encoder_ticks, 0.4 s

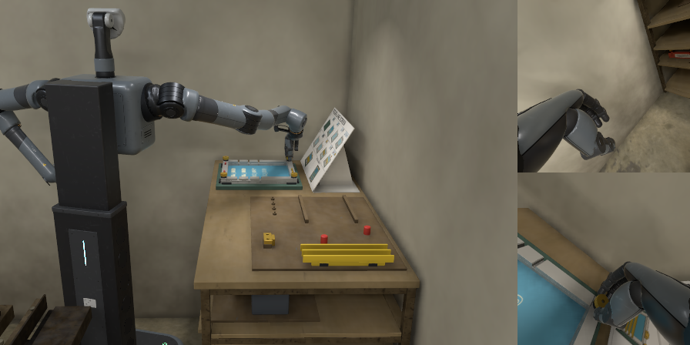R joints 43 59 -33 50 87 -52 -31, 675 -525 944, 0 0 -100, 96 27 0, 20, tips 16 29 124, 25 66 125, 6 64 124, -13 40 67. L joints 20 85 -100 125 -37 -50 124, 290 261 787, 0 0 -100, -100 0 0, 30, tips 17 -24 124, 26 -70 125, 6 -70 125, -13 -41 66. Torso joints 735. Base. Camera -1523 -905 1597, 92 22 -31, 23 -97 1
2538,2717,1669,2619,3038,1451,1699,20,16,29,124,25,66,125,6,64,124,-13,40,67,2281,3014,909,3467,1623,1482,3459,30,17,-24,124,26,-70,125,6,-70,125,-13,-41,66,735,0,0,2048

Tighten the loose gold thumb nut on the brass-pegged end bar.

2438,2743,1654,2818,2657,1493,2373,2,20,58,112,24,50,119,6,48,118,-13,40,61,2281,3016,909,3468,1623,1483,3459,30,17,-24,124,26,-70,125,6,-70,124,-13,-41,66,735,0,0,2048
